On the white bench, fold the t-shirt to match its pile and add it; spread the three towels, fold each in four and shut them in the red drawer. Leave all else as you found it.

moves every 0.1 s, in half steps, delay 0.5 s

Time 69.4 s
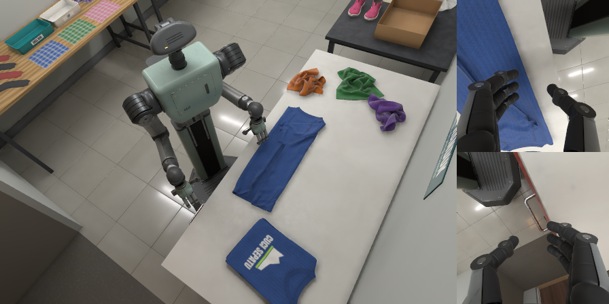C557 R400844401504600494553493416048t500466645i523532647m500532647r477532646e362811483 L493846489500600500447500585048t500534645i523468647m500468647r477469647e434799557

Re484500492
Re459500479
Re445500470
Re442498464
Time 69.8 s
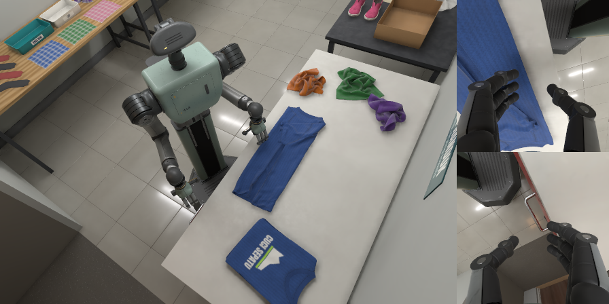C557 R399844401504600495553493416048t500466645i523532647m500532647r477532646e361811483 L493846489500600500447500585048t500534645i523468647m500468647r477469647e434799556

R500498500e445496460
Re448496455
Re452494453
R507500500500496500500t500497500i500503500m500503500r500503500e466496460 L504498490500496500500t500503500i500497500m500497500r500496500
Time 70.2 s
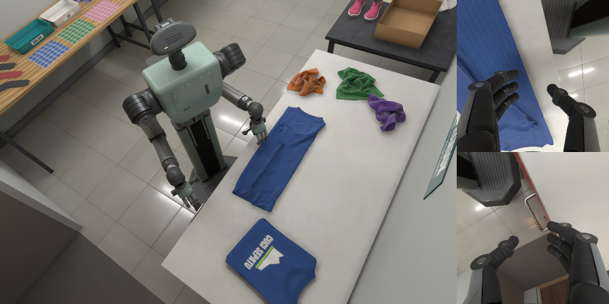C557 R399844401503600495553494416048t500466645i523532647m500532647r477532646e354811479 L493846489500600500447500585048t500534645i523468647m500468647r477469647e434799556

R521498501500488500500t500496500i500504500m500504500r500504500e489500472 L513498472500488500500t500504500i500496500m500496500
R531498503500482500500e509504482 L519498458498482499500
R537500505500478500500e515506488 L522496450498478499500
R537500505500478500500e519508488 L520498449499478497500t500501500
